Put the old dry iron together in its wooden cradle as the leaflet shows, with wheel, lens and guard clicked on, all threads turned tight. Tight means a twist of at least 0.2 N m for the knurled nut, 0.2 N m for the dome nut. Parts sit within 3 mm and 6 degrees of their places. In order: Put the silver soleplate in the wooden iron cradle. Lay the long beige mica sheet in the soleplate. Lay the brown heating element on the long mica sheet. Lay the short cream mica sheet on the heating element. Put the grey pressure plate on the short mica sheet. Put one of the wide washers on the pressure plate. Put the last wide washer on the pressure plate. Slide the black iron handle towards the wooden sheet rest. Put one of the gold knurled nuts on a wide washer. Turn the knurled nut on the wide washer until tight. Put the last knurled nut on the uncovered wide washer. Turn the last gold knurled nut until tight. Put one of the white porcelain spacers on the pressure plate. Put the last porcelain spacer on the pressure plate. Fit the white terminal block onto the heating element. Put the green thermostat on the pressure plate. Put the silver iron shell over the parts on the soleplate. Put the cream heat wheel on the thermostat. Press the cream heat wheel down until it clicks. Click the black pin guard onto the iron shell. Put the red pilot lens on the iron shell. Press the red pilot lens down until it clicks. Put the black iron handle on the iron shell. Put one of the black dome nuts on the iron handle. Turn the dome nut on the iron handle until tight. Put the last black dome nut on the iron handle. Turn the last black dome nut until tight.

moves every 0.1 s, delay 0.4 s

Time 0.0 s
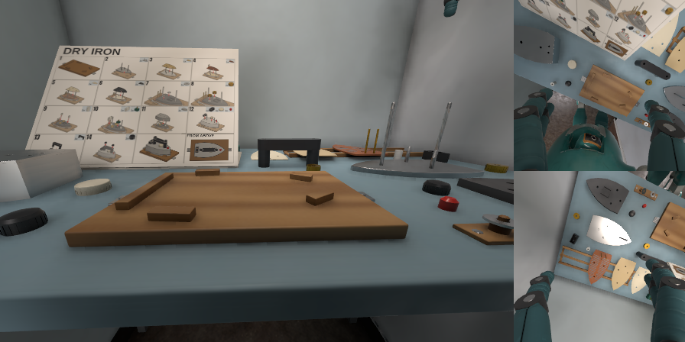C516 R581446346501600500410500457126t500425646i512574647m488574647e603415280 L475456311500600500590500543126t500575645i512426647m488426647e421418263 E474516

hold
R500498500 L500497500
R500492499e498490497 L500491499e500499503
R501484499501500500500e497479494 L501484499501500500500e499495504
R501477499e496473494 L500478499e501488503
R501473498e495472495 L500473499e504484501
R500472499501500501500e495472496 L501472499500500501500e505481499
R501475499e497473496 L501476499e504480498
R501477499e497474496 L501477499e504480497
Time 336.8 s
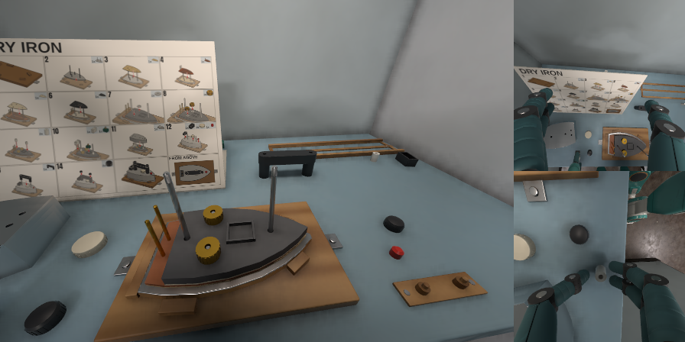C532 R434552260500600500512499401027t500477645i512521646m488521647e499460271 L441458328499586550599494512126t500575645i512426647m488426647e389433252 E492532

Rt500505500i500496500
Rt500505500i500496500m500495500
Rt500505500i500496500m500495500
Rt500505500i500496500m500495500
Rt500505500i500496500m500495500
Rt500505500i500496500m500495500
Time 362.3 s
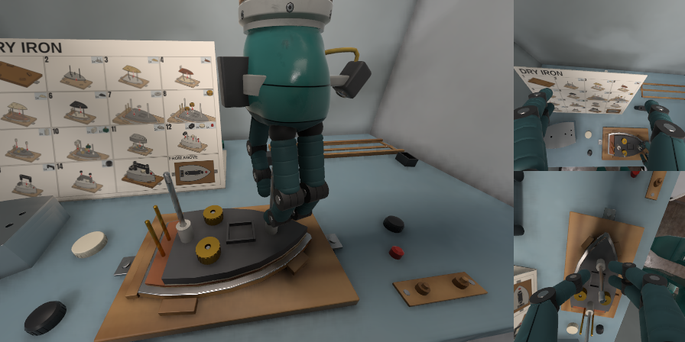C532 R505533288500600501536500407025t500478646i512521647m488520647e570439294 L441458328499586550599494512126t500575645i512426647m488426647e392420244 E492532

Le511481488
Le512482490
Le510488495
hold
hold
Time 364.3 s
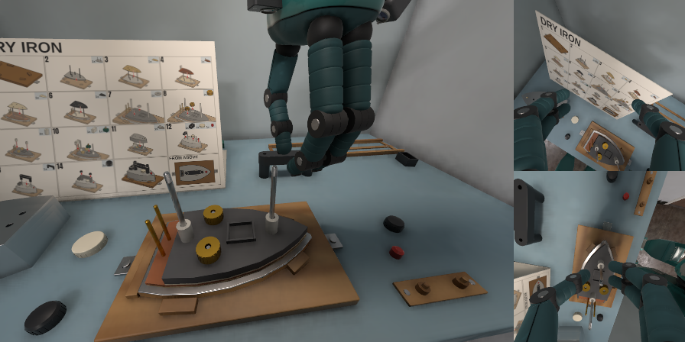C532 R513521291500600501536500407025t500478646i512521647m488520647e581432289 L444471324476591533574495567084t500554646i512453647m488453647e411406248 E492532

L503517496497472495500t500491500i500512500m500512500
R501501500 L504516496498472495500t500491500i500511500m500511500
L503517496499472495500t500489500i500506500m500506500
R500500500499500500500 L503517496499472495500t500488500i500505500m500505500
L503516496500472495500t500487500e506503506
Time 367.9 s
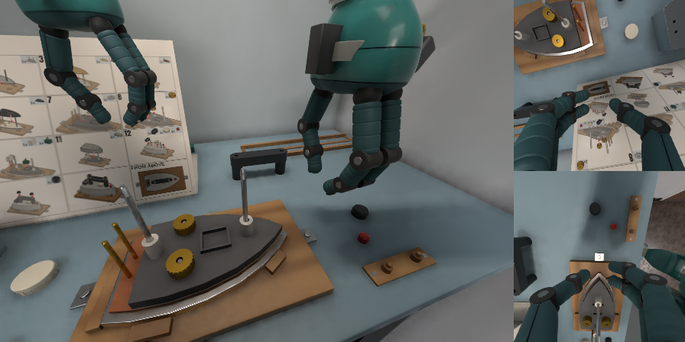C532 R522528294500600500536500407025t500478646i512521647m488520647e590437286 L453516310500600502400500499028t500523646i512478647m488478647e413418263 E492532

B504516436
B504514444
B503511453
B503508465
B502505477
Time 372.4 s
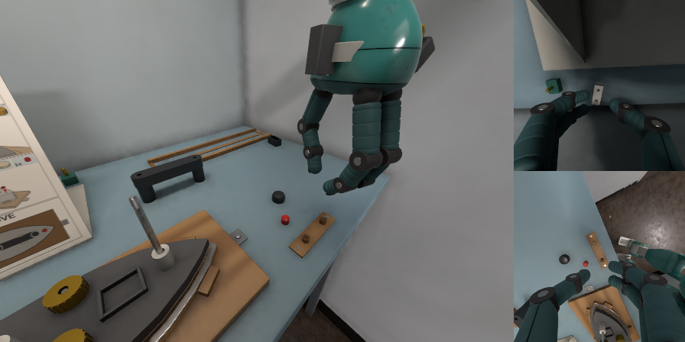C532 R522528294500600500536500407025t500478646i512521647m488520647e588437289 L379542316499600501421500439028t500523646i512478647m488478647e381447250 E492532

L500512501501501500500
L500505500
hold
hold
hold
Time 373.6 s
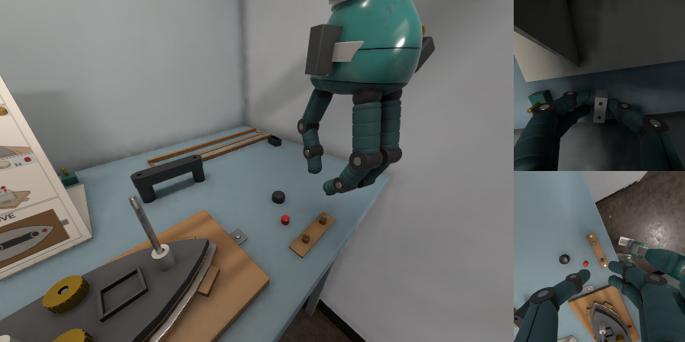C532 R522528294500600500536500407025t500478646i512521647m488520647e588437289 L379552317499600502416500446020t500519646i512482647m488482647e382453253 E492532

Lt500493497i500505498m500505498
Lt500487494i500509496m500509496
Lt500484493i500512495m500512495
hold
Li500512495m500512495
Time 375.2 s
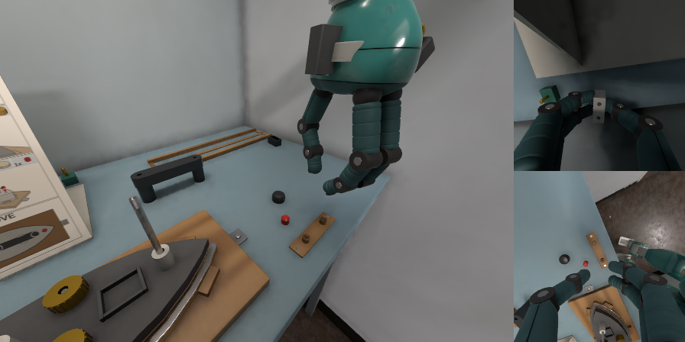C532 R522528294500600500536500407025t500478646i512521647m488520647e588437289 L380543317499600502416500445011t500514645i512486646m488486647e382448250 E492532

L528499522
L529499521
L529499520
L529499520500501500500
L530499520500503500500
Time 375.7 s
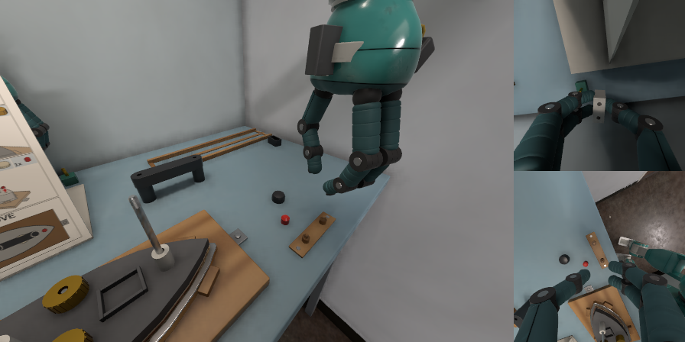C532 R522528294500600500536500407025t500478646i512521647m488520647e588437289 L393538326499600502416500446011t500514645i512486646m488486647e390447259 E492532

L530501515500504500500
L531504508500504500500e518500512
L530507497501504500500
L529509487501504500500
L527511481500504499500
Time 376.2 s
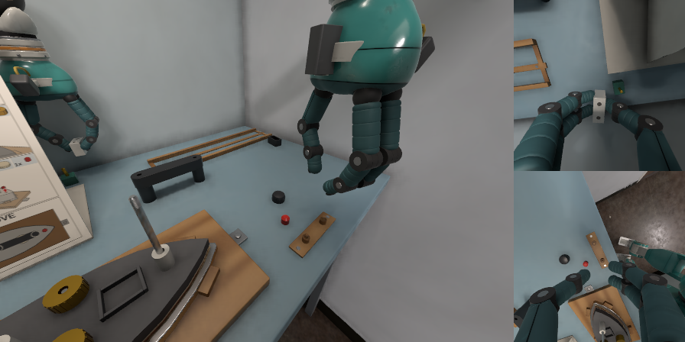C532 R522528294500600500536500407025t500478646i512521647m488520647e588437289 L409537337499600501415500448011t500514645i512486646m488486647e401450269 E492532

L525512481500504500500
L520517484500503500500
L516520487500502499500
L509518493
L503513498499501500500
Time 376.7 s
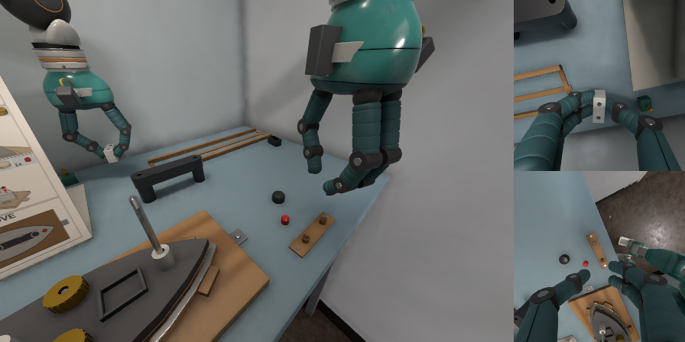C532 R522529294500600500536500407025t500478646i512521647m488520647e588437289 L425542332499600502411500455011t500514645i512486646m488486647e404447270 E492532

L500507499
L500502500500500500500
hold
hold
hold
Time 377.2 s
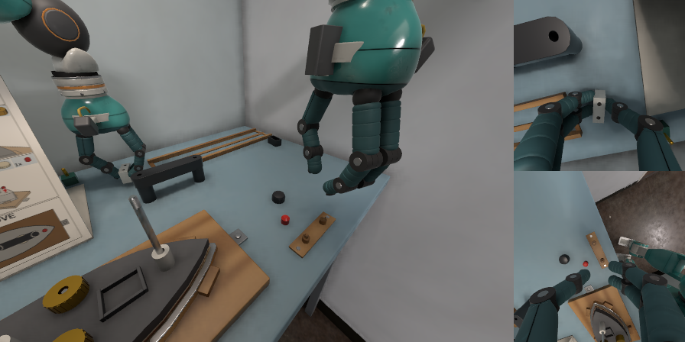C532 R522529294500600500536500407025t500478646i512521647m488520647e588437289 L431551328499600501409500457011t500514645i512486646m488486647e405450271 E492532

L499501500
L499502500
L500503500
L500503500
L500502500
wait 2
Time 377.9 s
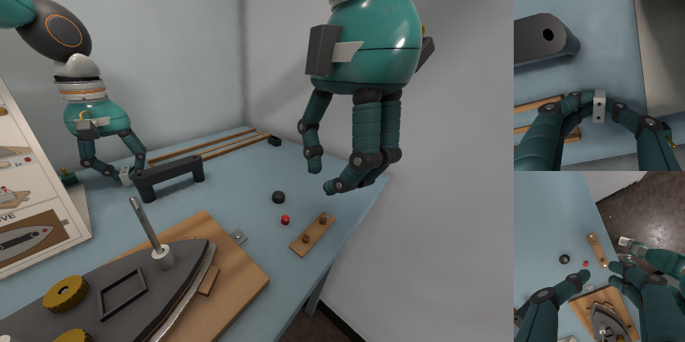C532 R522529294500600500536500407025t500478646i512521647m488520647e588437289 L430552328499600501410500457011t500514645i512486646m488486647e405450271 E492532

Lt500489496i500509497m500509497
Lt500496499i500503499m500503499
Lt500501500i500499500m500499500
Lt500502500i500498500m500498500
Lt500503500i500497500m500497500
Lt500504500i500496500m500496500
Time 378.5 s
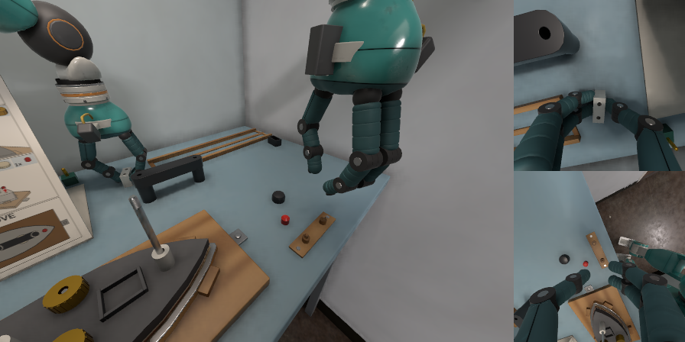C532 R522529294500600500536500407025t500478646i512521647m488520647e588437289 L430552328499600501410500457011t500514645i512486646m488486647e405451272 E492532

Lt500509500i500491500m500491500
hold
hold
hold
hold
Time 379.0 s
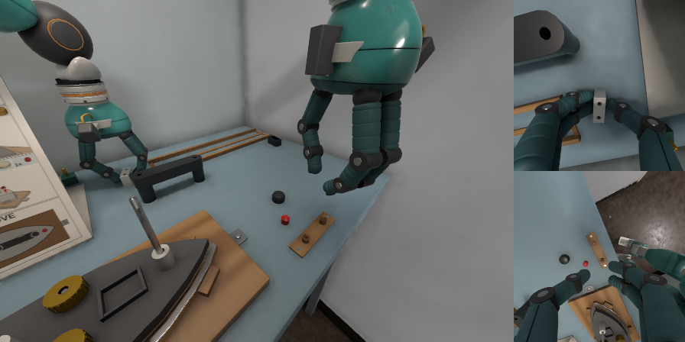C532 R522529294500600500536500407025t500478646i512521647m488520647e588437289 L431552328499600501410500457022t500520646i512481647m488481647e405451272 E492532

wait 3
L500499500
L500493500
L499486501
L494479505500497500500
L487476509500494499500
L479482514499491498500
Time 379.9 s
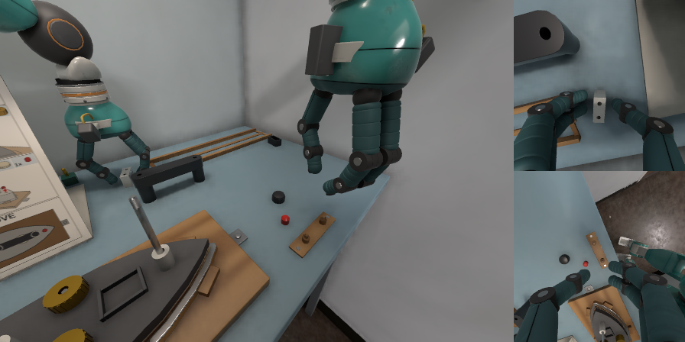C532 R522529294500600500536500407025t500478646i512521647m488520647e588437289 L430552328499600501410500457033t500526646i512475647m488475647e405450271 E492532

L473492517498489498500
L470498517498487498500
L469499514499487498500
L467499504500488498500
L467499494500489498500
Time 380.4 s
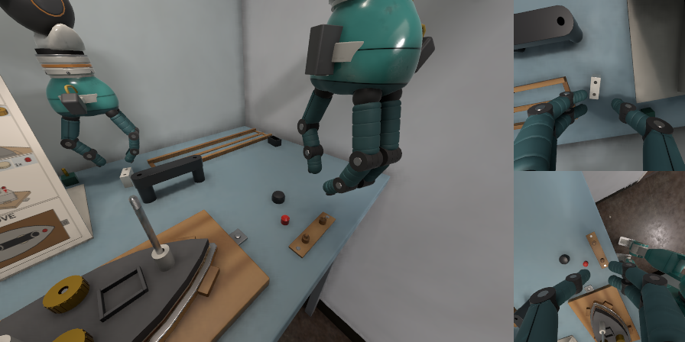C532 R522529294500600500536500407025t500478646i512521647m488520647e588437289 L424542333501600501414501448033t500526646i512475647m488475647e403449270 E492532

L467499486500493498500
L470500483500497499500
L477500485
L485500490
L493500496
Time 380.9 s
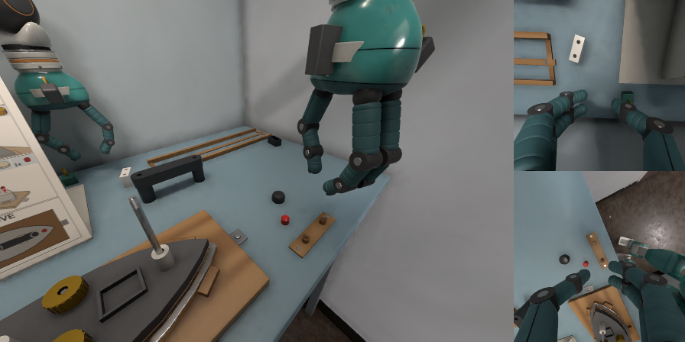C532 R522528294500600500536500407025t500478646i512521647m488520647e588437289 L406541335505600500428504431033t500526646i512475647m488475647e396452266 E492532

hold
hold
hold
L501508500
L501516500500499500500
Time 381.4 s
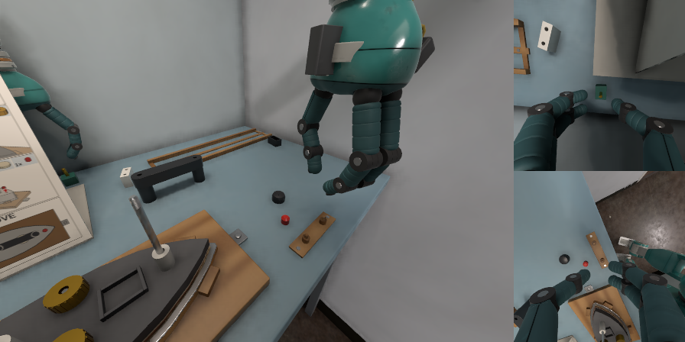C532 R522529294500600500536500407025t500478646i512521647m488520647e588437289 L397541330506600500429504430033t500526646i512475647m488475647e391451262 E492532

L500523500500498500500
L500524500500498500500
L500519500
L500511500
L501505500
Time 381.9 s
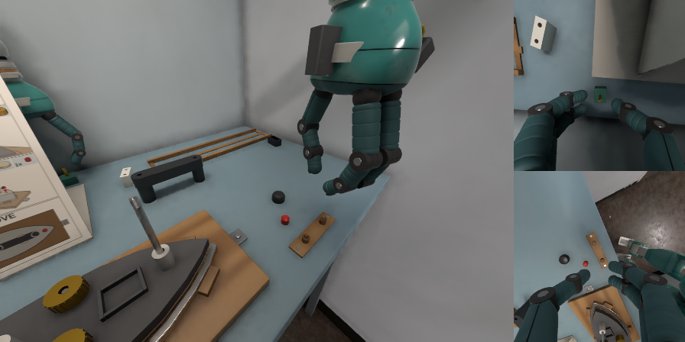C532 R522529294500600500536500407025t500478646i512521647m488520647e588437289 L397547330506600500430504429033t500526646i512475647m488475647e392455263 E492532

hold
hold
Lt500495500i500505500m500505500
Lt500487500i500512500m500513500
Li500512500
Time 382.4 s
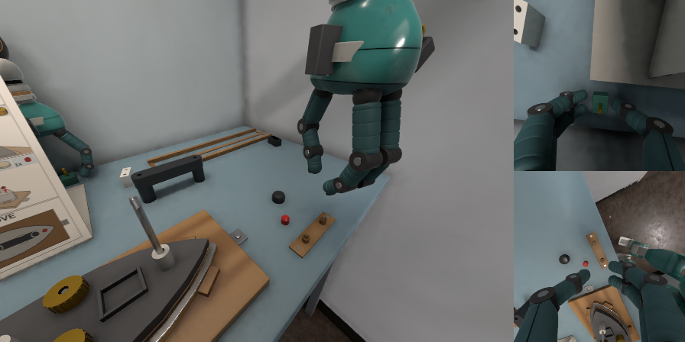C532 R522528294500600500536500407025t500478646i512521647m488520647e588437289 L397553330506600500431504428033t500526646i512475647m488475647e392458264 E492532

Lt500497499i500502499m500503499
Lt500495497i500504498m500504498
Lt500489494i500507496m500507496
Lt500487494i500509496m500509496
Li500509497
Lt500488496i500510497m500510497
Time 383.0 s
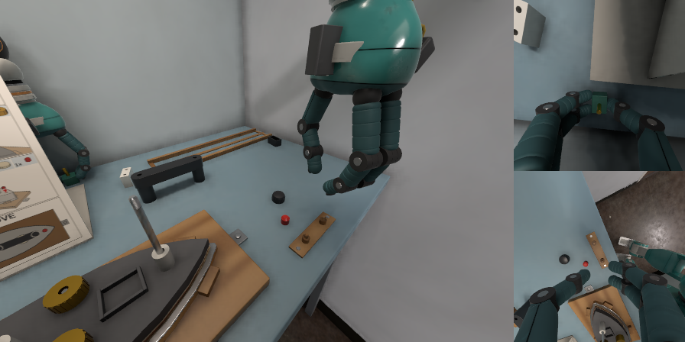C532 R522529294500600500536500407025t500478646i512521647m488520647e588437289 L397553330506600500431504428019t500519646i512482647m488483647e392458264 E492532

hold
hold
Rt500492500i500507500m500508500 L500495500
Rt500487500i500513500m500514500 L500489500
L500482501
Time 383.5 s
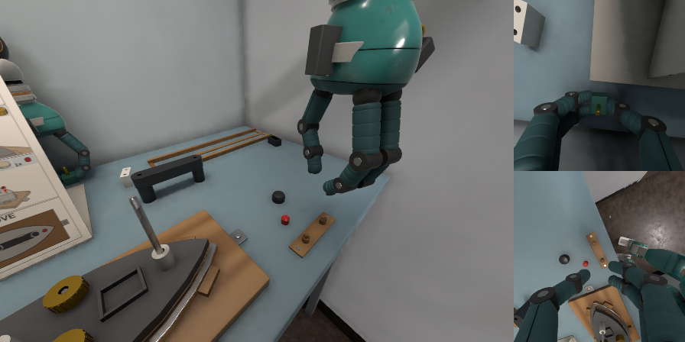C532 R522529294500600500536500407025t500478646i512521647m488520647e588437289 L397553330506600500431504428017t500517645i512483646m488483646e392458264 E492532

L503476503
L514472511
L525471520
L534476525
L538482524500502501500
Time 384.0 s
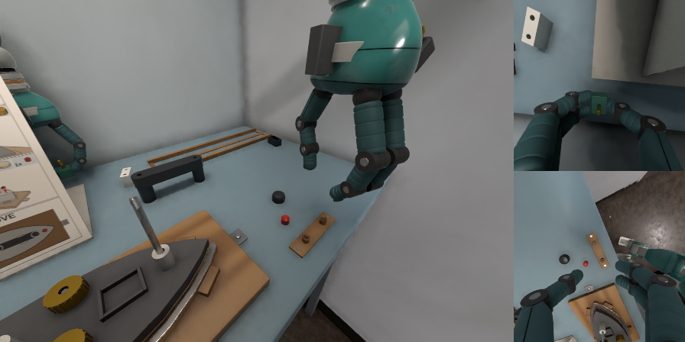C532 R522528294500600500536500407049t500466646i512533647m488533647e588437289 L398546330506600500431504428017t500517645i512483646m488483646e392454263 E492532

L536485516500510501500e525493515
L531486504500517500500
L527486494500521500500
L524485487500523501500
L522487482500524500500
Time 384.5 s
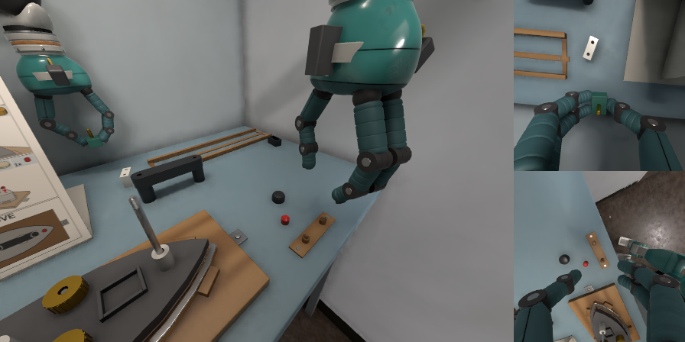C532 R522528294500600500536500407051t500465646i512534647m488534647e588437289 L415534341505600499426503433017t500517645i512483646m488483646e404450271 E492532

R500500501 L521488481500525500500
R501501506500502500500 L520488481501526500500
R502502514500504500500 L519488481501526500500
R503503526500509500500 L519488481500525501500
R504504536500513500500 L518489482500525501500
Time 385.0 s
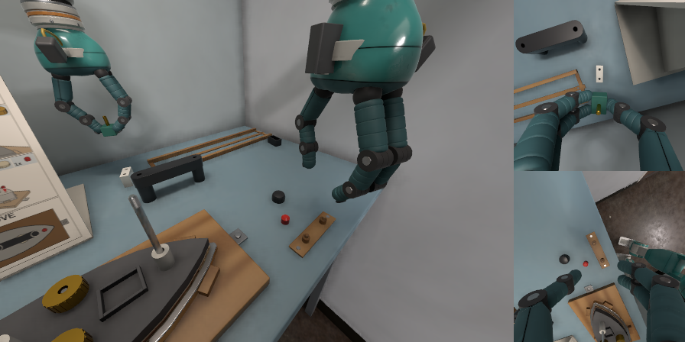C532 R522528294500600500536500407051t500465646i512534647m488534647e588437289 L429526334503600498404502471017t500517645i512483646m488483646e404442269 E492532

R505505542500516500500 L517490481500526500500
R506505545501518500500 L515490478500526500500
R505505544501519500500e492507505 L512491476500525500500
R505505544501520500500 L508493474500526500500
R505505544501520500500 L504495473501526500500
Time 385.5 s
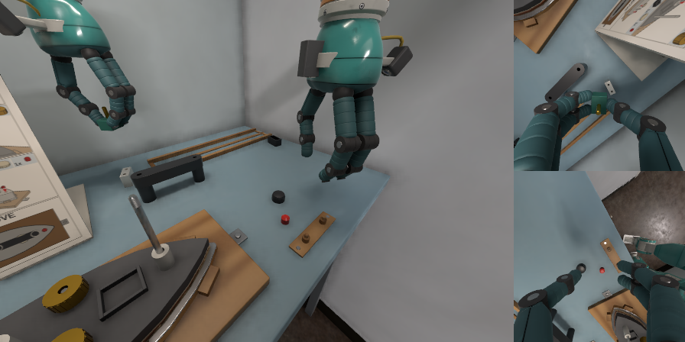C532 R524530310500600499518499402051t500465646i512534647m488534647e588441290 L438520323501600498402502520017t500517645i512483646m488483646e401435264 E492532

R506506545500521500500 L501497471501525500500
R505505545501520500500 L499498471500524500500
R505505545501518499500 L497498470500525500500
R505504540501515499500 L496498469500525500500e486494481
R504504534501512500500 L496499469500523500500e485495480
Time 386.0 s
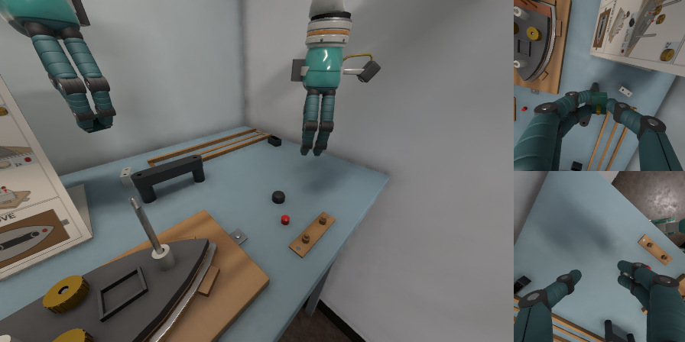C532 R527533334500600499480499402051t500465646i512534647m488534647e583447294 L442517308500600499423500564017t500517645i512483646m488483646e395432257 E492532

R503502524501508500500 L496499471500520500500
R502502515501505500500 L496499475500517500500
R501500508 L498498482500512500500
L499500488500507500500
hold
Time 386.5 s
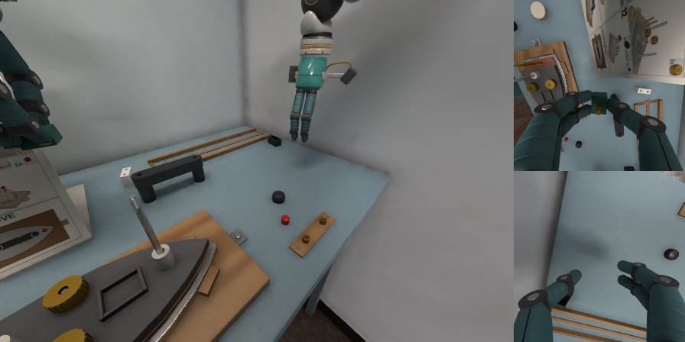C532 R529535353500600499455499411051t500465646i512534647m488534647e573455298 L440516292500600500458500591017t500517645i512483646m488483646e387430247 E492532

L500500499
hold
hold
B500499502
B500497509
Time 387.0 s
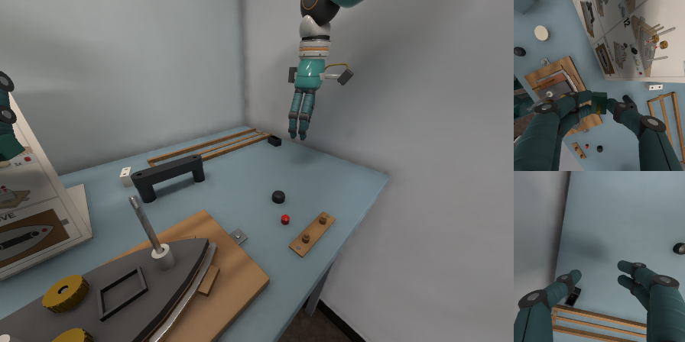C532 R530535355500600500453500412051t500465646i512534647m488534647e572456298 L439516286500600500469500595017t500517645i512483646m488483646e384430243 E492532

B499494519
B498491530
B498489539
B498486548
R500500500 B498483556
B498481563
B498480567
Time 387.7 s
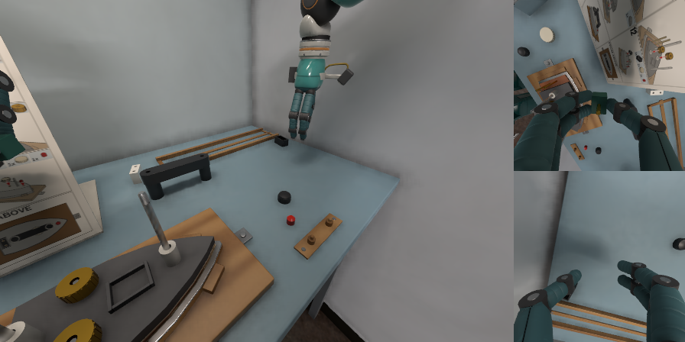C532 R530535355500600500453500412051t500465646i512534647m488534647e571456299 L439516286500600500469500595017t500517645i512483646m488483646e384430241 E492532

B498479572
B498478576
B498477578
B498476579
B497477578
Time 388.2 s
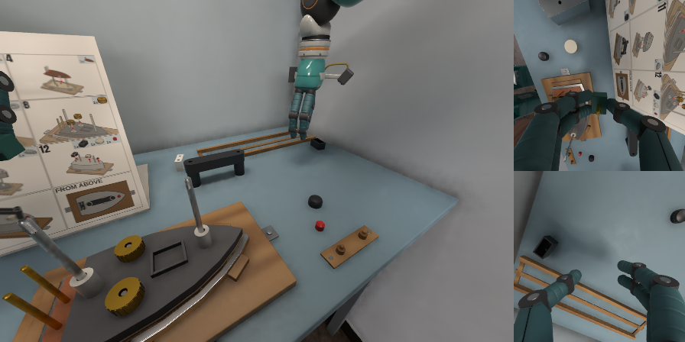C532 R530535355500600500453500412051t500465646i512534647m488534647e570456300 L439516286500600501469500595017t500517645i512483646m488483646e384430240 E492532

B497478576
B498478573
B498479569
B498481563
B498484556
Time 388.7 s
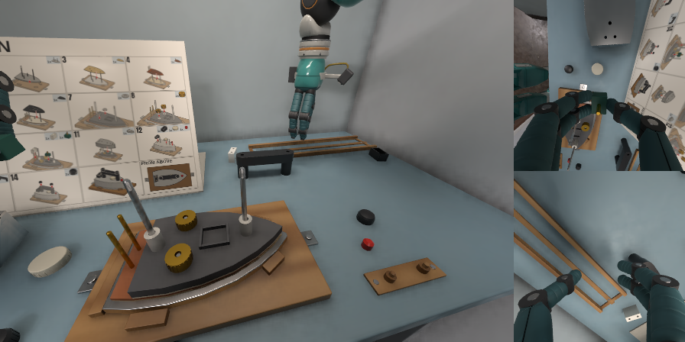C532 R530535355500600500453500412051t500465646i512534647m488534647e570456300 L439516286500600501469500595017t500517645i512483646m488483646e384430240 E492532

B498486548
B499488541
B499491532
B499494521
B499497510
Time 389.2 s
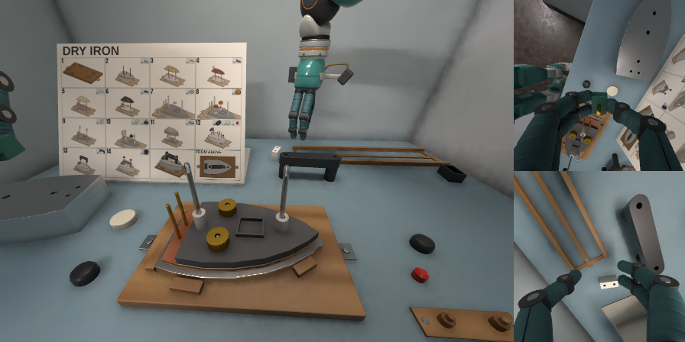C532 R530535355500600500453500412051t500465646i512534647m488534647e571456299 L439516286500600501469500595017t500517645i512483646m488483646e384430241 E492532

hold
hold
hold
hold
hold
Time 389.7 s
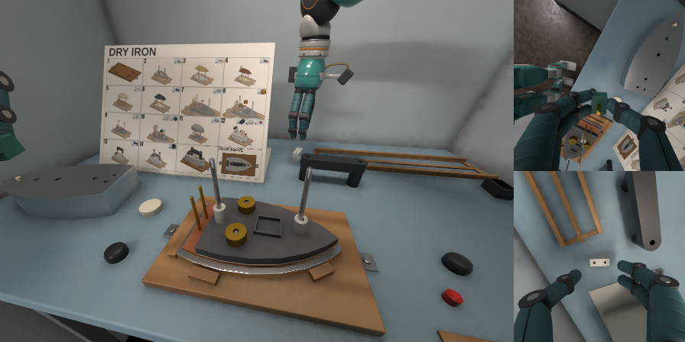C532 R530535355500600500453500412051t500465646i512534647m488534647e572456298 L439516286500600500469500595017t500517645i512483646m488483646e384430243 E492532

R500505500
R499512500
R499521500500501500500
R499526501500502500500
R499524501
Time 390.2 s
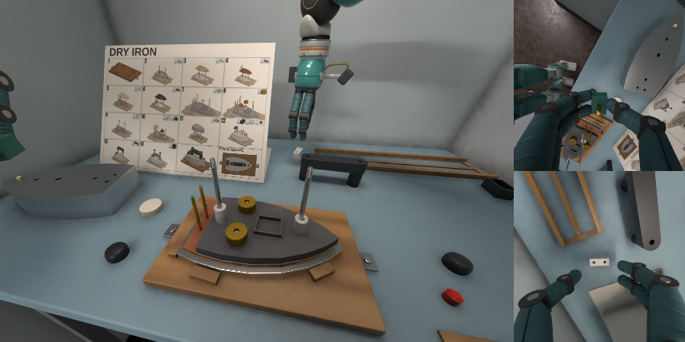C532 R530536355500600500453500412051t500465646i512534647m488534647e572456298 L439516286500600500469500595017t500517645i512483646m488483646e384430243 E492532

R499518501
R500512500
R500508500
R500504500
hold
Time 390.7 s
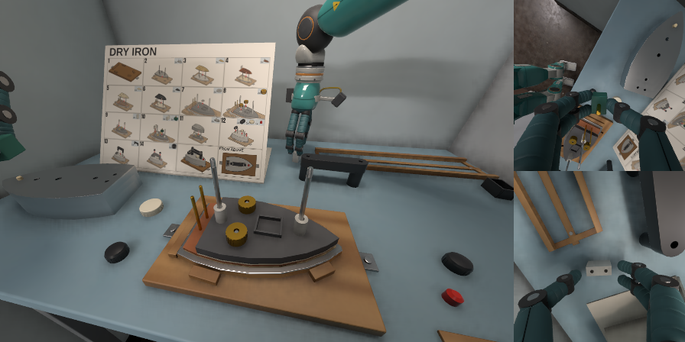C532 R529548356500600500452500412051t500465646i512534647m488534647e570463299 L439516286500600500469500595017t500517645i512483646m488483646e384430243 E492532

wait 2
Rt500509500i500491500m500491500
Rt500513500i500488500m500488500
Ri500488500m500488500
Rt500504499i500497499m500497499
Rt500508497i500495498m500494498
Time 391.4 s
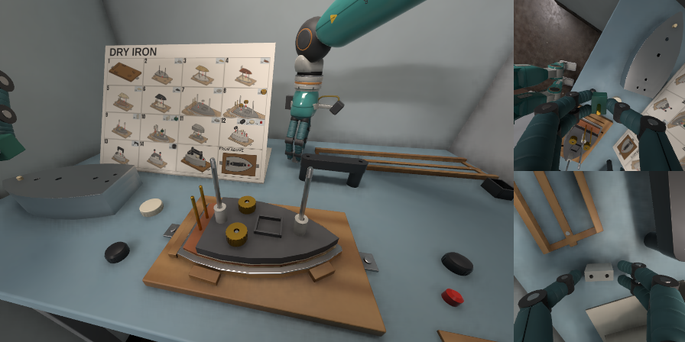C532 R529550356500600500452500412051t500466646i512534647m488534647e569465299 L439516286500600500469500595017t500517645i512483646m488483646e384430243 E492532

Rt500515494i500491496m500490496
Rt500516494i500489497m500488497
Rt500516495i500488497m500487497
hold
Rm500486496
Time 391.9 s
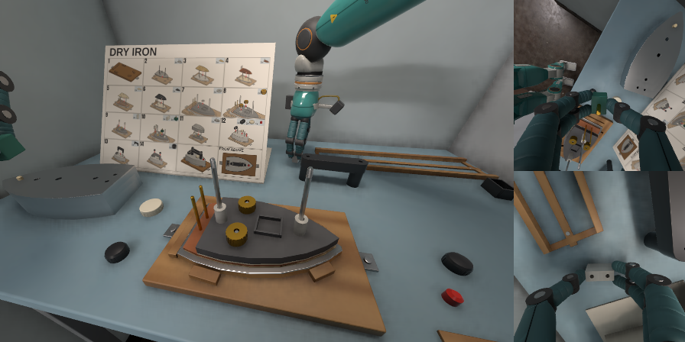C532 R529550356500600500452500412035t500474646i512525647m488526647e569465299 L439516286500600500469500595017t500517645i512483646m488483646e384430243 E492532

Ri500494498m500484495
R500497500t500511496i500499500m500485495
R500493500t500509497i500502501m500486496
R499484500
R499474500
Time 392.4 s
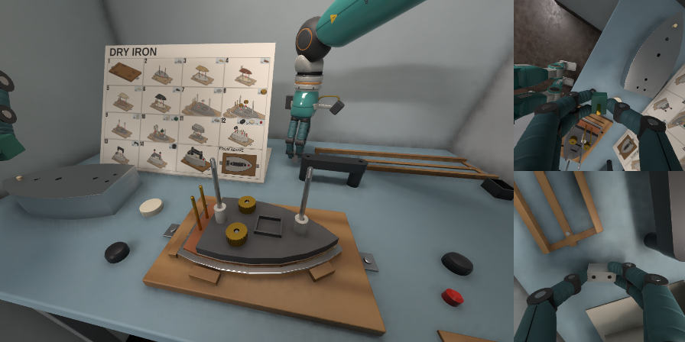C532 R529550356500600500452500412029t500477645i512518645m488528647e569465299 L439516286500600500469500595017t500517645i512483646m488483646e384430243 E492532

R497465496
R492460489500499500500
R483462478500497500500
R474472467499494500500
R468481459499492500500
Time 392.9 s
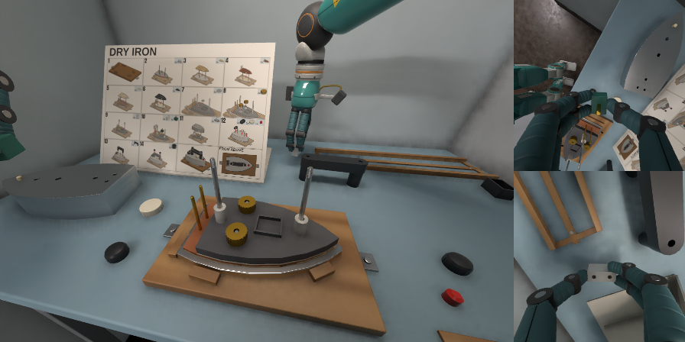C532 R529541355500600500452500412030t500477645i512520646m488528647e571458298 L439516286500600500469500595017t500517645i512483646m488483646e384430243 E492532

R466486457499492501500
R465487456499492501500
R466488456499491501500e488482496
R465487456499491501500
R465487456499491501500
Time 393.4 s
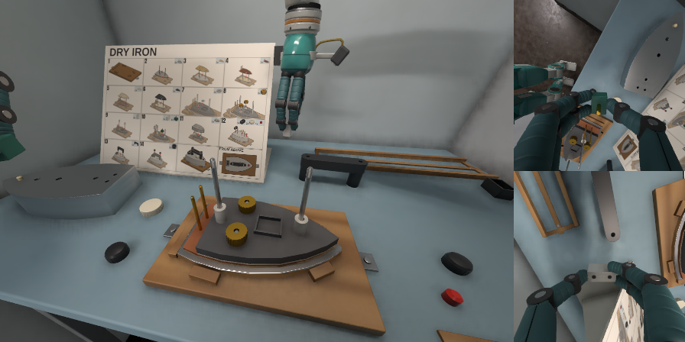C532 R516525339500600500461500408030t500477645i512520646m488528647e573445295 L439516286500600500469500595017t500517645i512483646m488483646e384430243 E492532

R466488456499491501500
R466488456500492501500
R466491457500493500500
R469496461499494500500
R476506470499495501500
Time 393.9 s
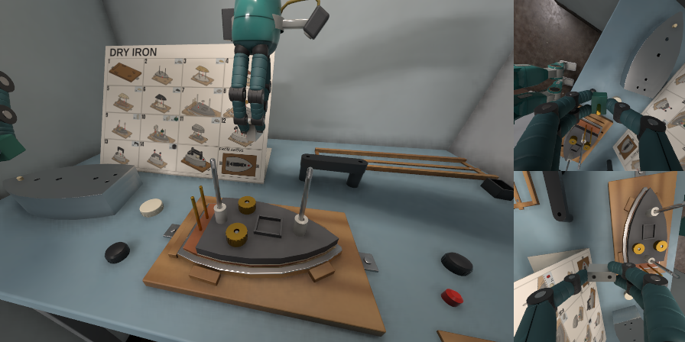C532 R497519315498600500476499403030t500477645i512520646m488528647e564436294 L439516286500600500469500595017t500517645i512483646m488483646e384430243 E492532

R486519481
R494524491
R498520498
R500511500
R500505500
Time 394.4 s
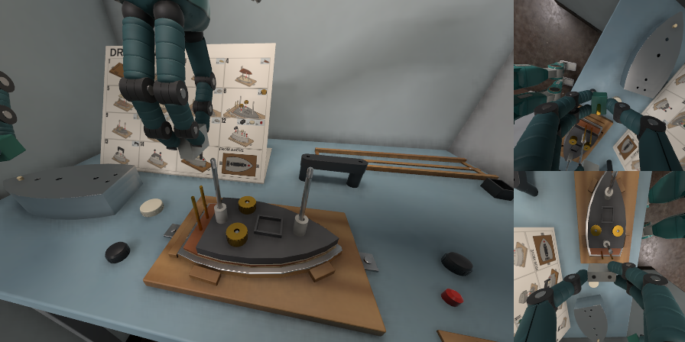C532 R481518295498600499488499401030t500477645i512520646m488528647e552435293 L439516286500600500469500595017t500517645i512483646m488483646e384430243 E492532

hold
hold
hold
R501500500
R502501500
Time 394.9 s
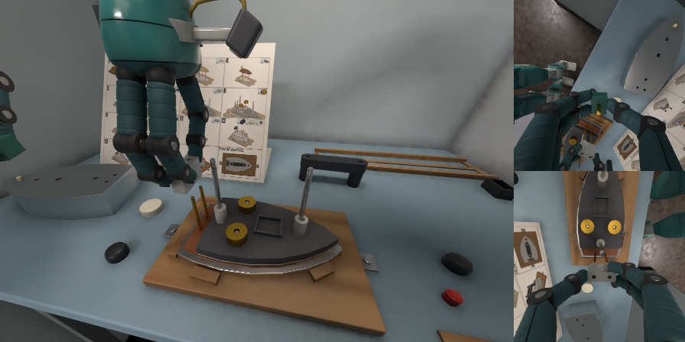C532 R480525294497600499488499401030t500477645i512520646m488528647e550438294 L439516286500600500469500595017t500517645i512483646m488483646e384430243 E492532

R503502500499500500500
R503503500
R503503501499500499500
R503503500
R502503500499501500500
R501502500
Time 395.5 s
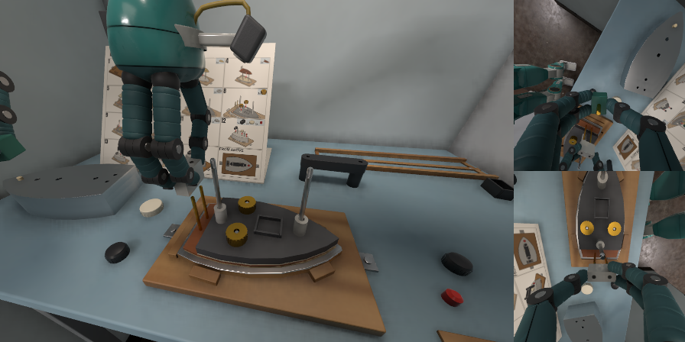C532 R481526294497600498488498401030t500477645i512520646m488528647e551438294 L439516286500600500469500595017t500517645i512483646m488483646e384430243 E492532

R500502500500500500500
R500502500
R500502500
R500502500
R500502500
